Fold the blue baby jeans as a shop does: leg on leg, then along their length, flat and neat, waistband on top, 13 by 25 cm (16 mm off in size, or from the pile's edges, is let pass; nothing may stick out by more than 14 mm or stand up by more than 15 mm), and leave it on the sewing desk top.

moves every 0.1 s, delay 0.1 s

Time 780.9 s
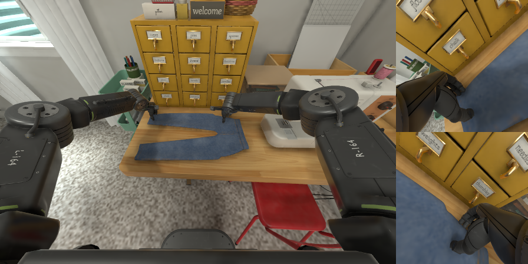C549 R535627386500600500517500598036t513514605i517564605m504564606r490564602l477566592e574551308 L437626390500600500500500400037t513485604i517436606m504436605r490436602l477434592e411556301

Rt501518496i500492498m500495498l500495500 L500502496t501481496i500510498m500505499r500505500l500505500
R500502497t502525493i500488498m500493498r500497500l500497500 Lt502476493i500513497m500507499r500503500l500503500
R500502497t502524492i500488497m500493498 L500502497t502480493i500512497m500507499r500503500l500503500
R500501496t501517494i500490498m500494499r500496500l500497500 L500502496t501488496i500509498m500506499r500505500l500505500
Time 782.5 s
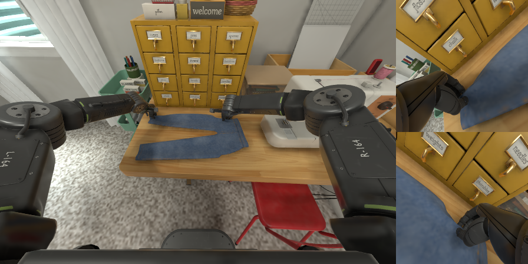C549 R535627382500600501517499598000t515539600i518552605m503550604r490548603l477549592e576550307 L437627387500600501500501400000t515462601i518448605m503449604r490452602l477451592e408555299

R499503497 Lt501482490i498517494
Rm500492497r500498500
Rt501518490r500498499l500499500 L500503498m501507498r500501500
Ri497483493 Ll500501500
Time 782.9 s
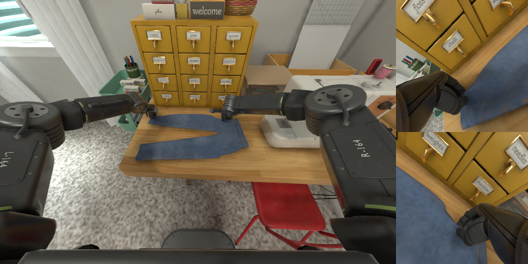C549 R535627382500600501518499598000t515539601i519551605m503549604r490546603l477547592e576550307 L437627386500600501500501400000t515462601i517448605m503451604r490454602l476452592e407555299

Rm501492497l500499500 Li500518493r500501500
Rr500499500 Lt502480489m500507497r500501500l500501500
Ri501482493
Rr500499500 Lr500501500l501501500
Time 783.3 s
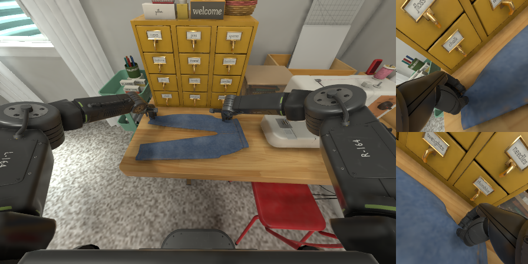C549 R535627382500600501517499598000t514539601i516552605m504548604r490545602l476546592e576550307 L437627386500600501500501400000t516462601i520449605m503451604r490455602l476453592e407555299

Rt502519490 Lm501507497
Rr500499500l500499500 L501503499
hold
L501502499
R500500498m500492496r500499500 L501499498500500500500
R500496497500499500500t501519489 L501494497
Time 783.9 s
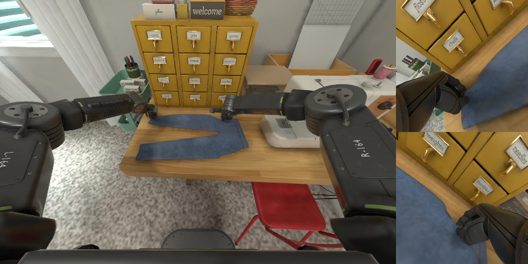C549 R535627382500600500518500598000t515540601i520551605m504548605r490545603l476545592e576550307 L437627386500600500500500400000t516462601i521449605m504452604r490456602l477454592e407555299

R500492496500498500500 L501488495501500500500
R501488495 L501483494i496518493r500501500l500501500
R501484494501498500500 L501481492502500500500
R501484493501498500500 L500480491502500500500
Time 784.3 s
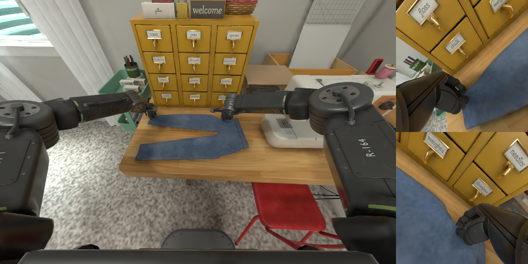C549 R535625380500600500516500599000t515540601i521550605m504548605r490544603l476545592e578548306 L437624384500600501500501400000t516462601i520449606m504453604r490456602l477454592e405553297

R501483492501498500500 L500480490503500500500t501479489
R502483491501498500500 L500480488504500500500i498519492m500506497
R501483488502497500500 L500479485505500500500
R501483486503497500500 L500479483505500500500m500507497e486489488
